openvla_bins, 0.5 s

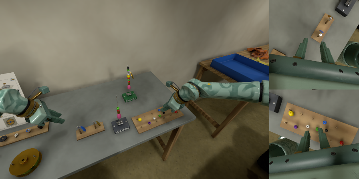R 165 103 661, -39 50 77, 55 -55 63, 24. L -345 131 543, 33 46 82, 68 48 -55, 35. Base. Camera 1463, 0 -75 -66

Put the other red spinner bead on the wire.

195 123 164 129 104 108 55 128 128 128 128 128 128 80 128 128 128
